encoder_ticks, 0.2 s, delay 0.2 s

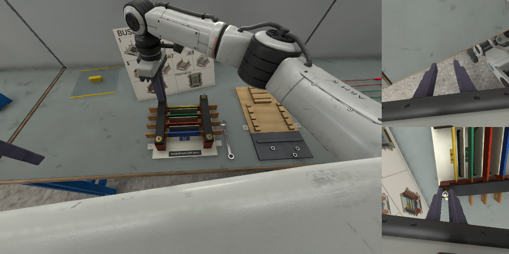R joints 86 -7 -82 50 82 -94 -15, 539 54 83, 0 0 -100, -95 33 0, 15. L joints 132 91 -119 128 -83 101 15, 310 390 141, 0 0 -100, -39 -92 0, 41. Torso joints 323. Base. Camera 138 -10 470, 52 -7 -85, -14 -99 0
3031,1969,1116,2612,2979,978,1877,15,3552,3086,694,3500,1108,3199,2213,41,323,0,0,2048

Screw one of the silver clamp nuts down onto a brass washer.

3023,1967,1133,2611,2960,969,2491,11,3553,3085,695,3499,1109,3200,2213,41,322,0,0,2048
